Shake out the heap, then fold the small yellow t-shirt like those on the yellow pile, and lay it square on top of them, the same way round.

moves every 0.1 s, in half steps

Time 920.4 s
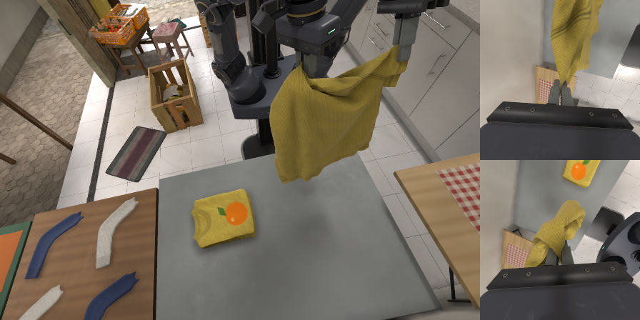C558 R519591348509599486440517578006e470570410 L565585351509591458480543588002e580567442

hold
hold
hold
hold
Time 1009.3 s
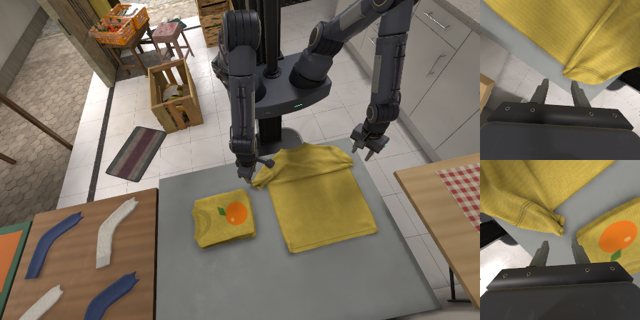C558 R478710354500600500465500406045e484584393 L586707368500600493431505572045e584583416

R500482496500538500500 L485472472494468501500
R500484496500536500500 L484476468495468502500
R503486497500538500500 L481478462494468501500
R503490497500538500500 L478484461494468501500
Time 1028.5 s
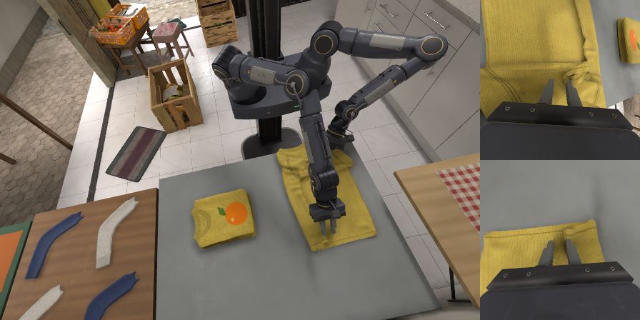C558 R547726300511583445402499480024e526631393 L551722373461578450410457503024e637643432

R508468514501498497509 L547464501507494486510
R504454514 L552452499507492486500
R499448513 L554446498508492488511
R499452512 L547452497507494490500
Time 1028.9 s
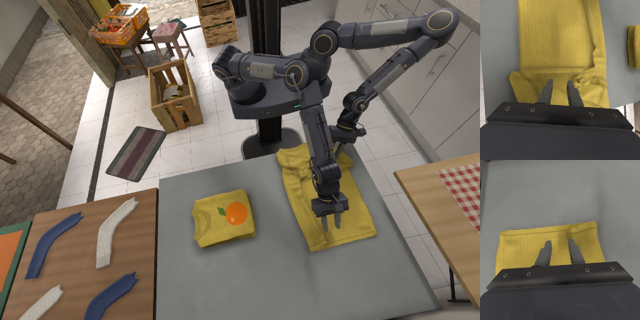C558 R549718302512583445402500479033e526623396 L562713372471583452406465496034e635623434

R497460508 L535462495503496492500
R498478505 L517480499
R499490503500500500503 L504492500
hold
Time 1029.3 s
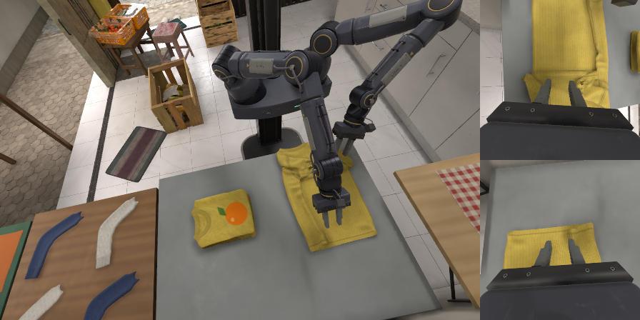C558 R549713303512583446402500479033e526619397 L567708372475585453405469494035e633613437

hold
hold
hold
hold
hold
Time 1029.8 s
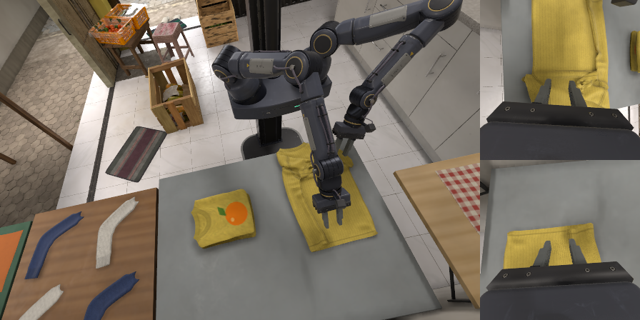C558 R549713303512583446402500479036e526619397 L567708372475585453405469494035e633613437

R488492516 L515496489503500497500
R477486532503500501500 L532490475504498494503
R468474551503500501503 L550482456505496491500
R464472566504500500500 L561482445506494489505
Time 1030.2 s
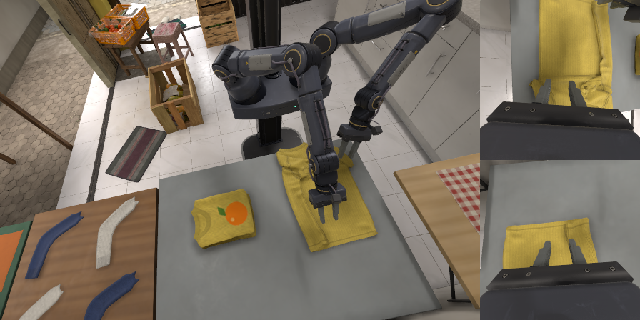C558 R545711309512584447402500479036e524612400 L573707367478587455404472492035e629607436

R465470575504500500500 L565482438505494487500
R471474577505500502506 L559484436507494486503
R477480576505500502500 L549488439507494486500e498518475
R479484571505500502500 L538490442506494489500
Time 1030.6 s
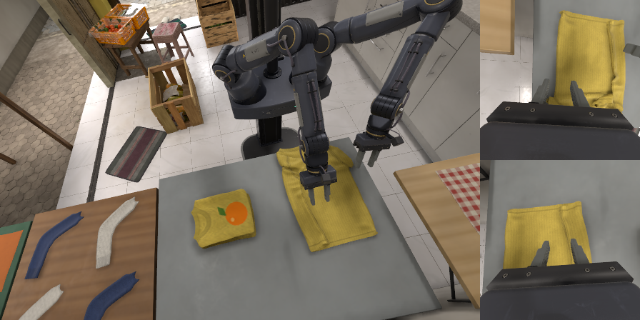C558 R539706324511585449402500478042e521599407 L586704353489590458403482487042e626606432

R485490544 L519494465503496492500
Re492490501 L505496487
R497500503
Re488498488
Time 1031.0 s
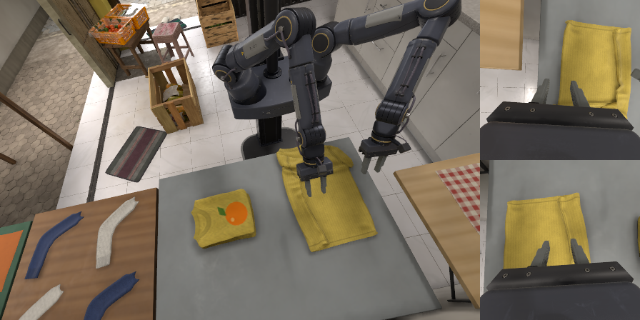C558 R538704330511586450402500478042e519595410 L588703348492591460402485485042e626607429

R496498521 L504498485501498497500
R491496548502500499500 L510498458504496494500
R497498576 L512500438503496492500
R503498586503500501500 L508502429502496490500
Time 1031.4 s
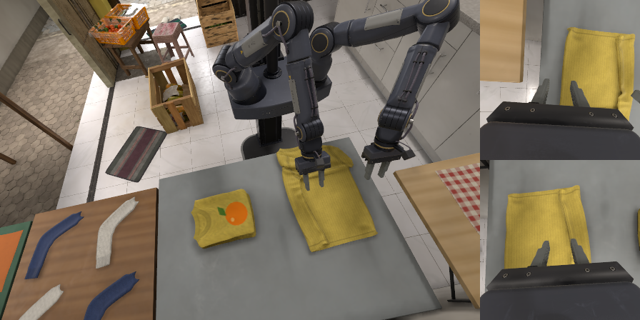C558 R537704338511587451402500478042e518591413 L590704341496592461402489483042e624610424

R516500591 L505504428500496491500
R525500590 L501504429500498491500e474536446
R535500589 L500506432500496491500e473538449
R541498582502500499500 L498508437500496491500
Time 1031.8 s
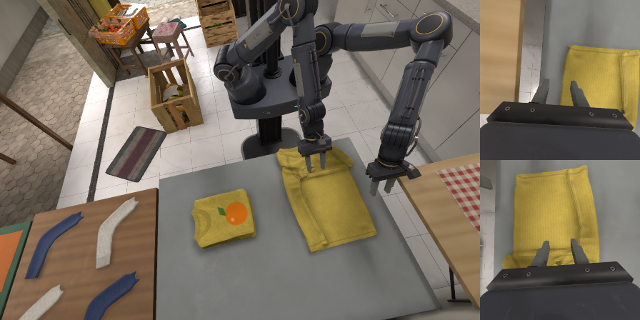C558 R542704356510587452402500478042e524590429 L591705326502593462402495481042e618617413

R545498576 L495510445501496493500
R544500566 L495508454501498493500
R549504557 L492510462499498494500
R553510551503500501500 L492512468
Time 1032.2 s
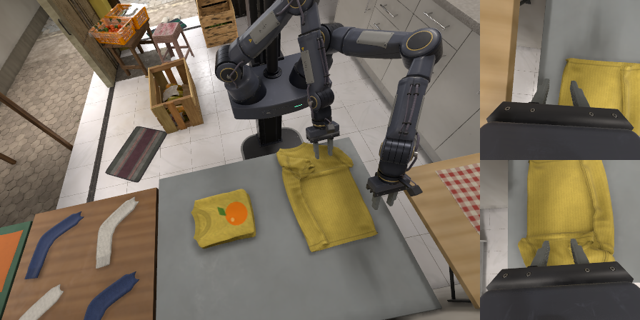C558 R552705370511587452402500478042e530593445 L590708316508593463402500479042e612622405

R558516546 L492516473
R564524546 L492518473
R570532543 L490522478
R574536537502500499500 L490524483
